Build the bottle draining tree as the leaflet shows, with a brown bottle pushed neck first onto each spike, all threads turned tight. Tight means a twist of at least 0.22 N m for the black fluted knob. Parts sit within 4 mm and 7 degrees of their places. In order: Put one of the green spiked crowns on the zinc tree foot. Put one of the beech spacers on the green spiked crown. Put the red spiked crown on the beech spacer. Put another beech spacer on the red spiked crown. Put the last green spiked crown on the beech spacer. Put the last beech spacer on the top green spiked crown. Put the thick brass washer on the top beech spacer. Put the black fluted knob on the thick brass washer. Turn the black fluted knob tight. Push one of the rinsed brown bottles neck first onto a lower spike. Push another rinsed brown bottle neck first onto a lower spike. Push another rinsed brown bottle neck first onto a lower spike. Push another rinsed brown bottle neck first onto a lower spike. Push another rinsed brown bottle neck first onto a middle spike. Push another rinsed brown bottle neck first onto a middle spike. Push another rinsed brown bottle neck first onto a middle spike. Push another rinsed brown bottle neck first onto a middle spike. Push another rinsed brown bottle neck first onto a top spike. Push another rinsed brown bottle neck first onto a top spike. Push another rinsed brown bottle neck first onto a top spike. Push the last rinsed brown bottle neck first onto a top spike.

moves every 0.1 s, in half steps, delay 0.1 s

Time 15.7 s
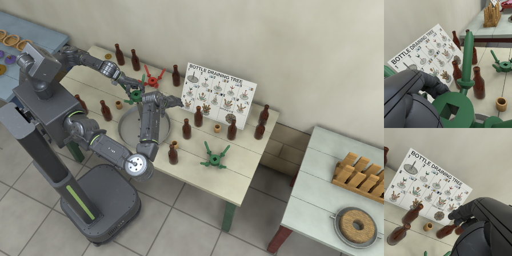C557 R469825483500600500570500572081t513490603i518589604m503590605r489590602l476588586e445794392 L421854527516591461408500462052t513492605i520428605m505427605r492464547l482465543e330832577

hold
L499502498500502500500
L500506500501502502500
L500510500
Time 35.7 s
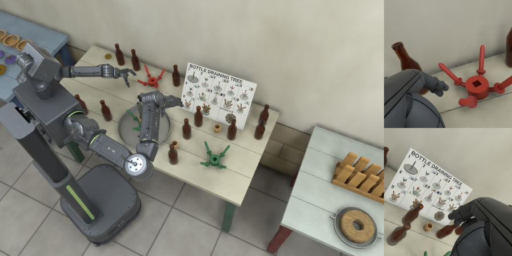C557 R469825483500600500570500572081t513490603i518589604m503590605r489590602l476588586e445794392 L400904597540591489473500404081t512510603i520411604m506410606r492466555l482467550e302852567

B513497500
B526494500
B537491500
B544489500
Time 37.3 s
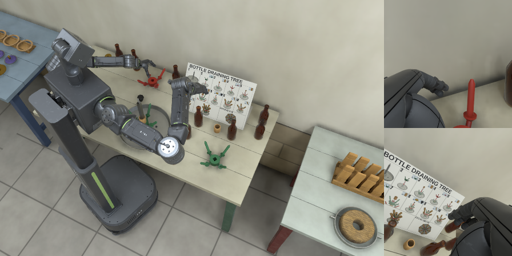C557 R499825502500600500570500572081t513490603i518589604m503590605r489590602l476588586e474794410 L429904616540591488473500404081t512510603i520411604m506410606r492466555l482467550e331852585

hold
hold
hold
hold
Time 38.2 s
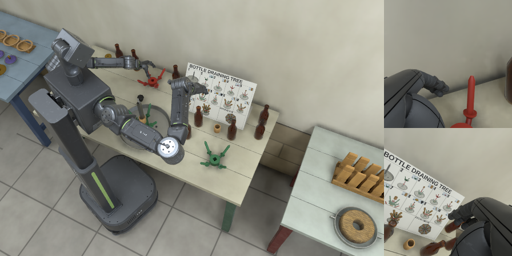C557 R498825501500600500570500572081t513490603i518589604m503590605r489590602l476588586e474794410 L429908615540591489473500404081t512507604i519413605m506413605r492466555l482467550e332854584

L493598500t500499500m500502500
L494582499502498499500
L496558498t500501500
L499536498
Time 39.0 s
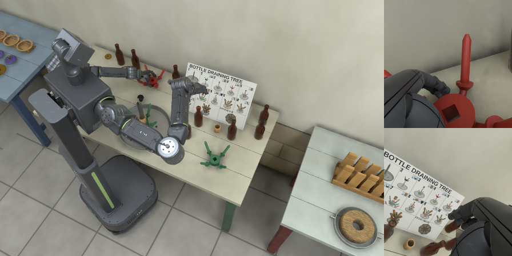C557 R498825501500600500570500572081t513490603i518589604m503590605r489590602l476588586e474794410 L428928616541591489474500403076t512505605i520416605m506416605r492466555l482467550e337860577

hold
hold
hold
L500502500t500495500i500505500m500506500
L500504500t500489500i500511500m500512500
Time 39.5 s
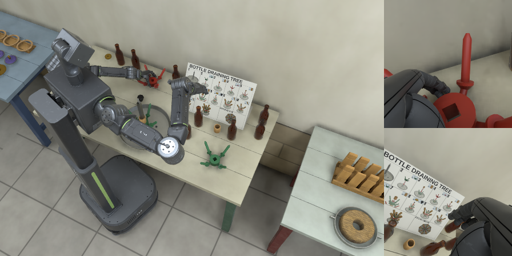C557 R498825501500600500570500572081t513490603i518589604m503590605r489590602l476588586e474794410 L428928616541591489474500403076t512505605i520416605m506416605r492466555l482467550e337860578

Lt500489500i500511500m500513501
Lt500490500i500511500m500512501
Lt500494500i500511500
Lt501488500i500504500m499506499r500500499l500500499
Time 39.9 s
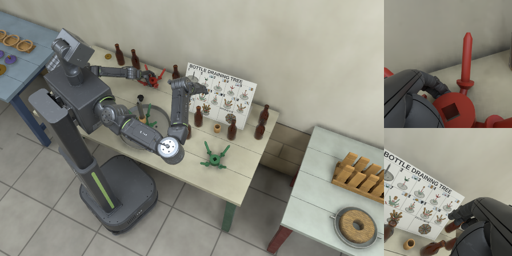C557 R498825501500600500570500572081t513490603i518589604m503590605r489590602l476588586e474794410 L428928616541591489474500403056t513496605i520427606m506427606r492466555l482467550e338860578

Lt502473497i499509500m499511497r500500498l500500498
Lt504461492i499514498m499516495r500500497
Lt503463492i499515498l501500498
L497502499t503463491i499518497m500519495r500500498l501499498
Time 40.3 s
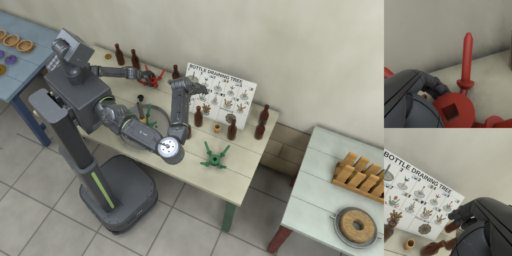C557 R498825501500600500570500572081t513490603i518589604m503590605r489590602l476588586e474794410 L428928616541591489474500403053t513494605i520429606m505428605r492467553l482467549e338860577

Lr500500498
Lr500500498l500500498
L499490498r500500498l500500498
L499466498
L500438493500504500500r500500498l500500498
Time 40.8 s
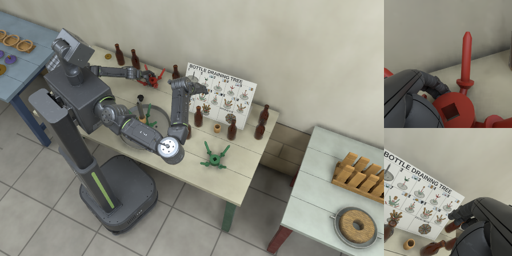C557 R498825501500600500570500572081t513490603i518589604m503590605r489590602l476588586e474794410 L428928615541591489474500403052t513493605i520429605m505428605r492467550l482467545e337860578

L500410481498510501500
L499392461497518502500
L499382434495530503500
L501378412494538506500t502464491r499499499l500499499e460448546
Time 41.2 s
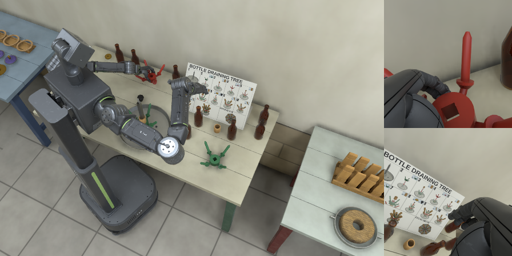C557 R498825501500600500570500572081t513490603i518589604m503590605r489590602l476588586e474794410 L428913612539591486469499405052t513493605i520429605m505428605r492467549l482467544e332856581

L502376397493546507500
L500374391491548508500
L501374388491550508500
L500374387491554508500r500499499l500499500
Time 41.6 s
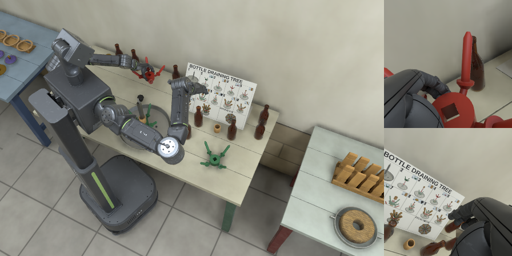C557 R498825501500600500570500572081t513490603i518589604m503590605r489590602l476588586e474794410 L428893595531592475447495415052t513493605i520429605m505428605r491466548l482466543e326848588

L499376385493560507500
L497378382494568506500
L494380381496576505500
L491382376499586503500e542450533
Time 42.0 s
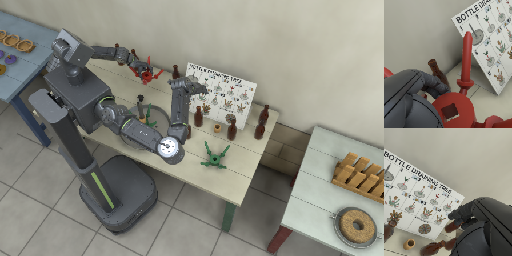C557 R498825501500600500570500572081t513490603i518589604m503590605r489590602l476588586e474794410 L428872577517592464423490437052t512493605i520429605m505428605r491465547l482465543e328841594

L490386374500594500500e555446532
L485396368500598496500e561442530
L484412361497600492500e570450522
L480434359494596490500
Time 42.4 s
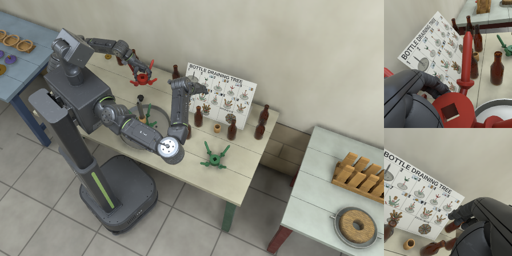C557 R498825501500600500570500572081t513490603i518589604m503590605r489590602l476588586e474794410 L426854556497592461402490484052t512493605i520429605m505428605r491465547l482465543e336833599

L478460360492588486500
L479486376490572488500
L483508402491554489500
L487524435493536493500
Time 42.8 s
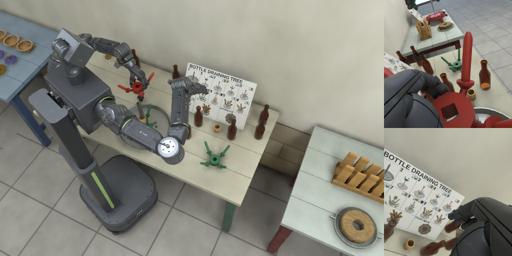C557 R499825501500600500570500572081t513490603i518589604m503590605r489590602l476588586e474794410 L422848534485591462405497531052t512493605i520429605m505428605r491465547l482465543e347830599

L493534462494520494500
L496532482498510497500
L497522492499504498500
hold
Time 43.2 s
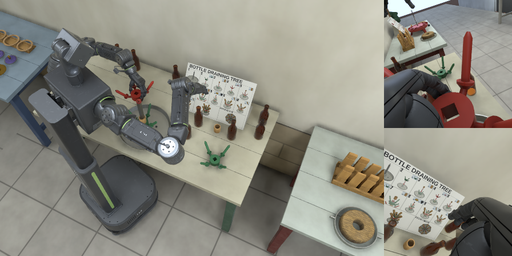C557 R498825501500600500570500572081t513490603i518589604m503590605r489590602l476588586e474794410 L421853528483591462409500542052t512493605i520429605m505428605r491465547l482465543e349835597

hold
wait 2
L497502499t504464491i497518498r500499500
L497508499503498501500
L499512498504498500500
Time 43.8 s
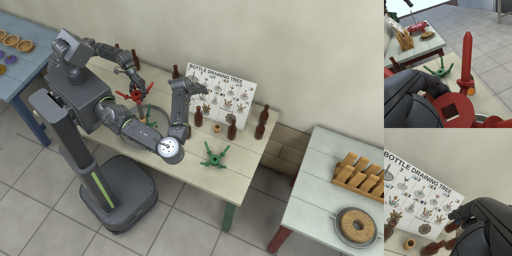C557 R498825501500600500570500572081t513490603i518589604m503590605r489590602l476588586e474794410 L421854528482591462409500542052t512493605i520429605m505428605r491465547l482465543e349835596

L499514498
L499514498
L497516499
L497516499
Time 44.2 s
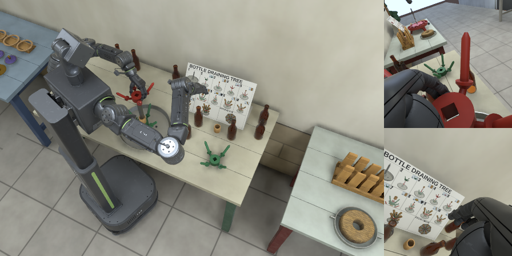C557 R499825501500600500570500572081t513490603i518589604m503590605r489590602l476588586e474794410 L422856528483591463409500542052t514493605i519428605m505428605r492464547l482465543e349836596

L497516499
L497516499t501464491
L497516499
L497516499
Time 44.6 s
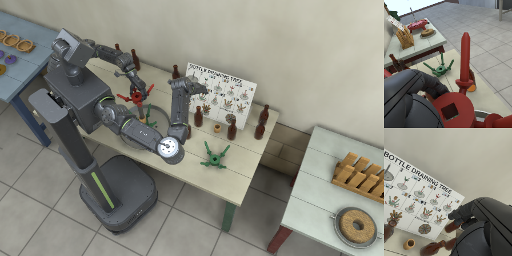C557 R498825501500600500570500572081t513490603i518589604m503590605r489590602l476588586e474794410 L422859528483591463409500542052t514493605i519428605m505428605r492464547l482465543e349837595

L497514499
L497514499
L497516499
L497516499
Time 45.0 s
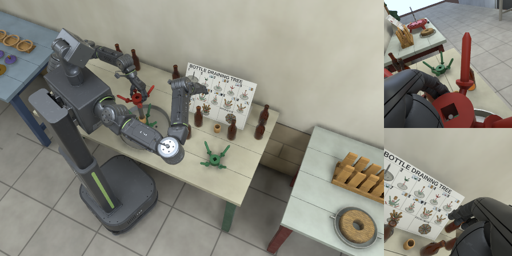C557 R498825501500600500570500572081t513490603i518589604m503590605r489590602l476588586e474794410 L421861527483591463409500542052t513493605i519429605m505428605r492464547l482465543e348838595

L498516501
L498516501
L497516499
L497516499
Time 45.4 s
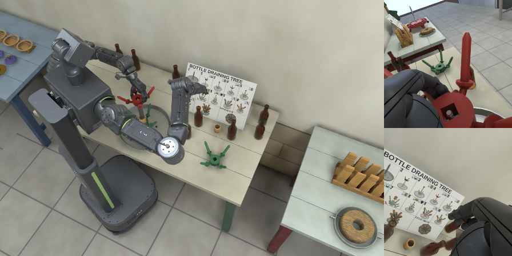C557 R498825501500600500570500572081t513490603i518589604m503590605r489590602l476588586e474794410 L421864528483591463409500542052t513493605i519429605m505428605r492464547l482465543e347839594

L497514499
L497512499
hold
hold
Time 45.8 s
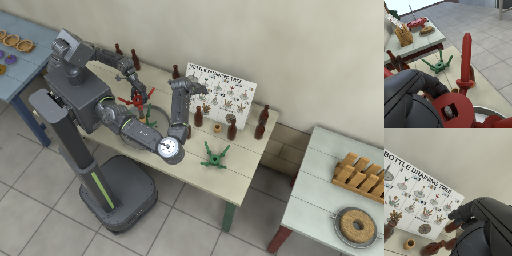C557 R499825501500600500570500572081t513490603i518589604m503590605r489590602l476588586e474794410 L421866528483591463409500542052t512493605i519429605m505428605r492464547l482465543e346840594

hold
L497524499
L497550499t501464491
L497580499
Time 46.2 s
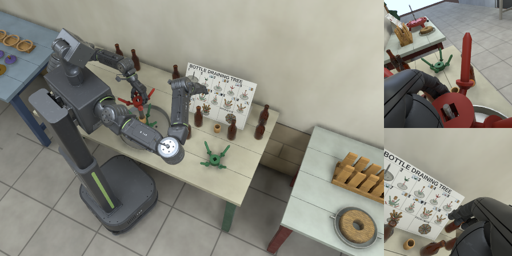C557 R499825501500600500570500572081t513490603i518589604m503590605r489590602l476588586e474794410 L421868528483591463409500542052t512493605i519429605m505428605r492464547l482465543e346841594

L497600499
L497612499
L497616499
L497602499
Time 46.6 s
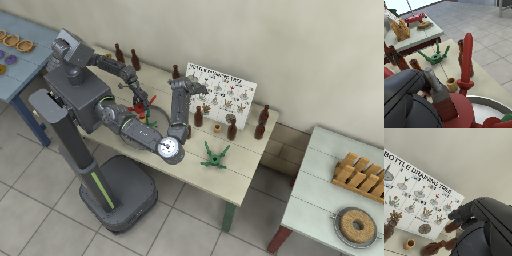C557 R498825501500600500570500572081t513490603i518589604m503590605r489590602l476588586e474794410 L422884528483591463409500542052t511493604i519429605m505428605r492464547l482465543e343846590

L497584499
L497562499502496499500
L497546499
L497526499502496499500
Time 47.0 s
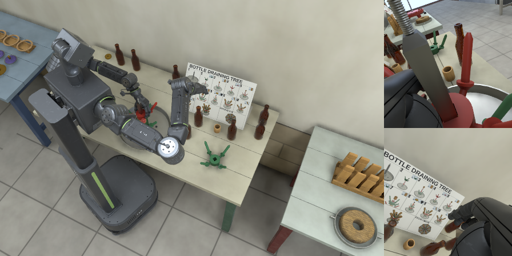C557 R499825501500600500570500572081t513490603i518589604m503590605r489590602l476588586e474794410 L421897527483591463409499541052t510493604i519429605m505428605r492464547l482465543e342851586

Lt505464491
hold
hold
Lt503469494i499515498m500517496
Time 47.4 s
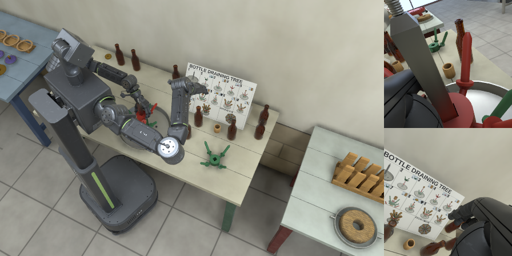C557 R498825501500600500570500572081t513490603i518589604m503590605r489590602l476588586e474794410 L421900528484592463408500540052t511493605i519429605m505428605r492464547l482465543e341852586

Lt501487499i500506500m500507499
L498500501t500501500i500499500m500499500
L497498499t500501500
Lt500501500i500498500m500498500
L497494499t500501500i500498500m500498500
L498482501t500504500i500496500m500496500e505488511
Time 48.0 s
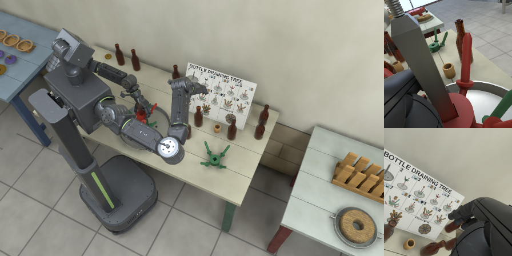C557 R499825501500600500570500572081t513490603i518589604m503590605r489590602l476588586e474794410 L421899527484592463408500540057t511496604i519427605m505426605r492464547l482465543e341852586

L499466503t501510499i500490500m500491500r500502502l500500502
L504444510t501513499i500487499m500486500r500502505l500502504
L507428522500498500500t501512499i501490499r500501504l501503504
L510414543497492499500i501494499r500500503l501502504
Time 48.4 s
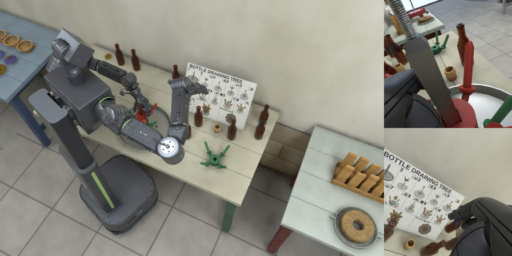C557 R498825501500600500570500572081t513490603i518589604m503590605r489590602l476588586e474794410 L422894528484592463408500540075t512504604i519417605m505417605r492466549l481465545e341850588

L509408560496484498500r500500502l500500502
L501408573493466493500l500500502
L489414577492450491500r500500502
L489434577492440491500
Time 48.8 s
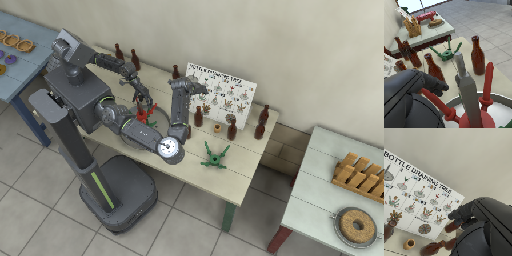C557 R499825501500600500570500572081t513490603i518589604m503590605r489590602l476588586e474794410 L424880537488591461405502532081t512511603i520411604m505410605r492466553l482467548e339843593

L497454578494434494500r500500502l501500501
L510478584497426499500
L521490591499420503500
L532496600500414504500r500500501
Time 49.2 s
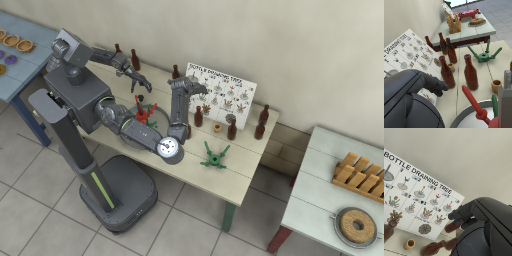C557 R498825501500600500570500572081t513490603i518589604m503590605r489590602l476588586e474794410 L424870550507590457400505496081t512511603i520411604m505410605r492466555l482467550e327840594

L538494606501412506500
L541492604500416504500
L541488595499426506500
L532490574499442503500
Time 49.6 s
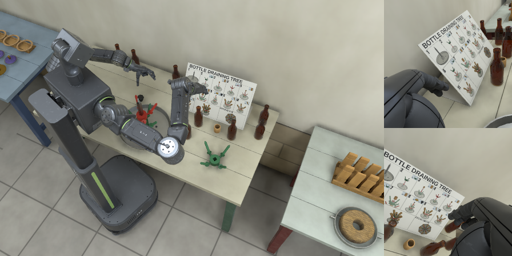C557 R498825501500600500570500572081t513490603i518589604m503590605r489590602l476588586e474794410 L430869566523590464413502450081t512511603i520411604m505410605r492466555l482467550e328843593

L523492552499460503500
L512498530501476502500
hold
hold
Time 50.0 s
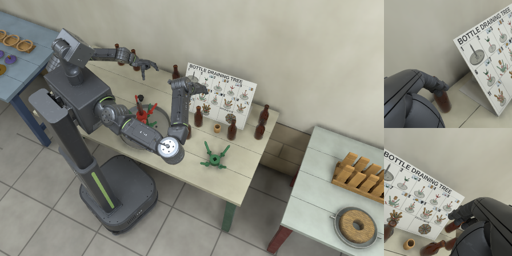C557 R499825501500600500570500572081t513490603i518589604m503590605r489590602l476588586e474794410 L435867577530591470429500429081t512511603i520411604m505410605r492466556l482467550e333845592

hold
hold
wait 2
B499498500
B496492500
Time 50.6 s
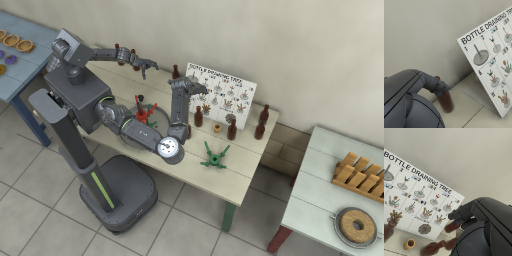C557 R498825501500600500570500572081t513490603i518589604m503590605r489590602l476588586e474794410 L435867578530591471431500428081t512511603i520411604m505410605r492466556l482467550e333845591

B491484500
B486475500
B482467500
B478460500
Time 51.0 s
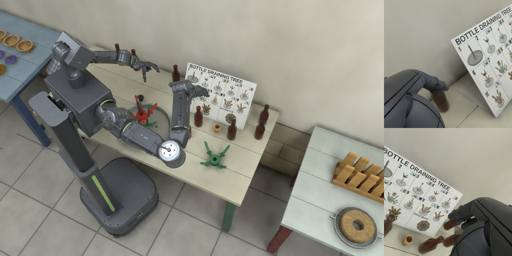C557 R500825495500600500570500572081t513490603i518589604m503590605r489590602l476588586e476794403 L437867571531591471431500428081t512511603i520411604m505410605r492466556l482467550e335845585

B474454500
L501500497 B471449500
B469445499
B468442499
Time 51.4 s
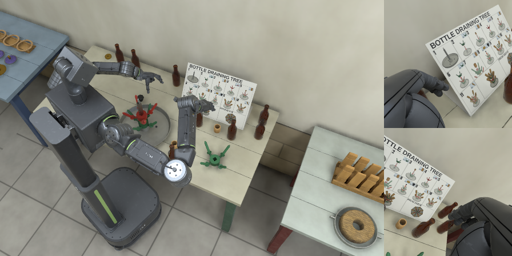C557 R507825474500600500570500572081t513490603i518589604m503590605r489590602l476588586e483794382 L443867550530591471431500428081t512511603i520411604m505410605r492466556l482467550e342845563

B467440500
B467440500
Lt500499500 B467441500
B468443500
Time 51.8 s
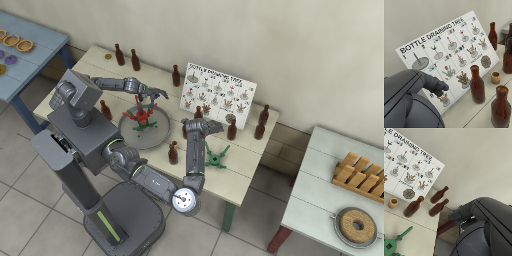C557 R515825445500600500570500571081t513490603i518589604m503590605r489590602l476588586e491794354 L452867521530591471431500428081t512511603i520411604m505410605r492466556l482467550e350845535

B470447500
B473451499
B476457499
B480464500
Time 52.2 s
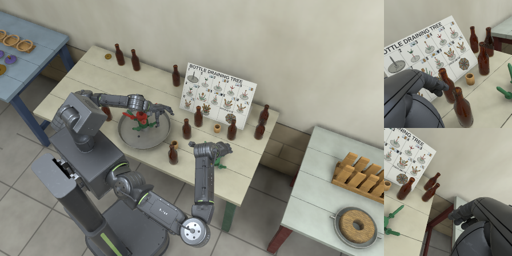C557 R523825419500600500570500571081t513490603i518589604m503590605r489590602l476588586e499794328 L460867495530591471431500428081t512510603i520411604m505410605r492466556l482467550e358845510

B484471500
B489479500
B493487500
hold
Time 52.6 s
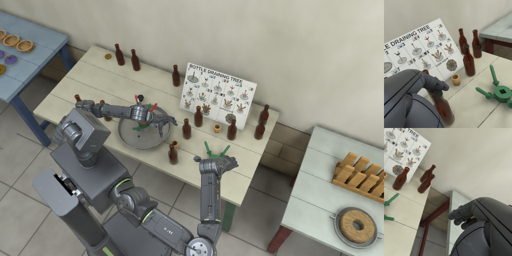C557 R527825404500600500570500571081t513490603i518589604m503590605r489590602l476588586e503794314 L464867481530591471431500428081t512510603i520411604m505410605r492466556l482467550e362845495

hold
hold
hold
hold
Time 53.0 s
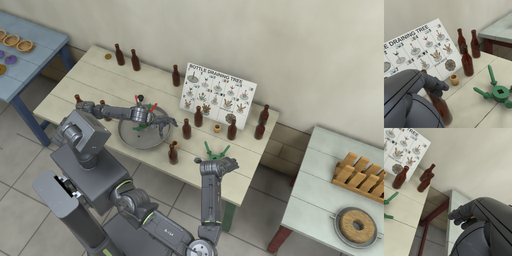C557 R528825404500600500570500571081t513490603i518589604m503590605r489590602l476588586e503794313 L465867480530591471431500428081t512510603i520411604m505410605r492466556l482467550e363845494

hold
hold
hold
hold
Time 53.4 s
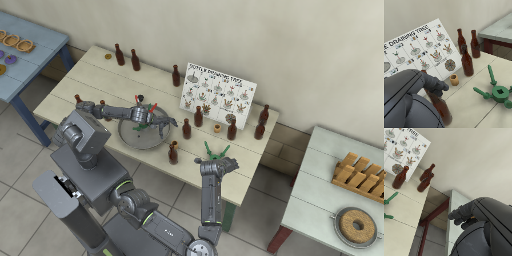C557 R528825403500600500570500571081t513490603i518589604m503590605r489590602l476588586e503794313 L465867480530591471431500428081t512510603i520411604m505410605r492466556l482467550e363845494

hold
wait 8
L500520507500498500500
L502542518500494500500
L505574535500490500500
